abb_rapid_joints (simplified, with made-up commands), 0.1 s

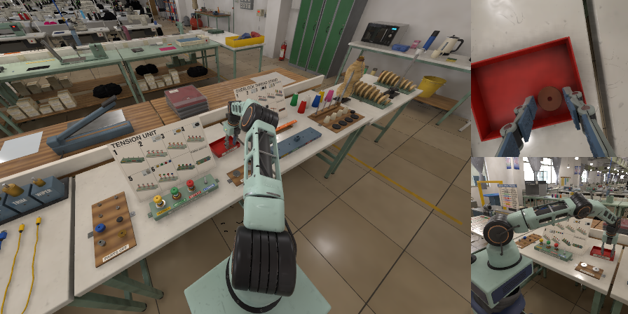R joints 40 74 27 48 -25 54 -25, 665 -334 30, 18 1 -98, 8 -100 1, 48. Torso joints 388. Base. Camera -13 89 726, 58 -39 -71, -56 -83 0
MoveAbsJ [40.5,73.6,27.4,48.0,-25.2,53.9,-25.0], v10, fine, tool0;
g_MoveTo 47.7;
Set_torso [387.7];
Set_base [0.0,0.0,0.0];

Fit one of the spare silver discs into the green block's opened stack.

MoveAbsJ [40.6,71.6,27.4,48.7,-24.7,55.2,-24.4], v150, fine, tool0;
Set_base [0.0,0.1,0.0];
